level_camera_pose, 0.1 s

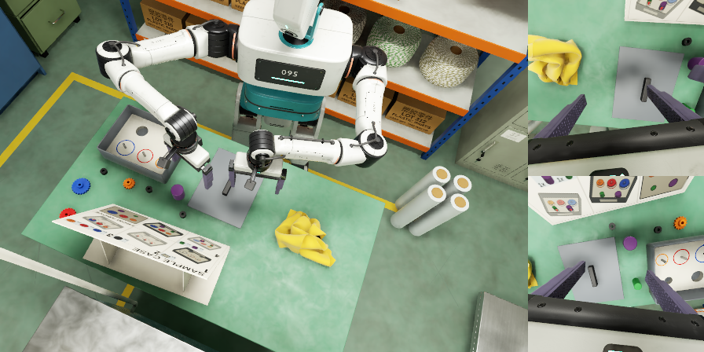R -140 1001 468, 0 100 0, -77 0 64, 127. L 56 1024 434, 0 100 0, -99 0 14, 128. Base. Camera 1171, 7 91 42, 100 -8 0
R465750367500600500423500564127 L514756359500600500401500514128 B500500500

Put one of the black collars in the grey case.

R462758361500600500420500560088 L514756358
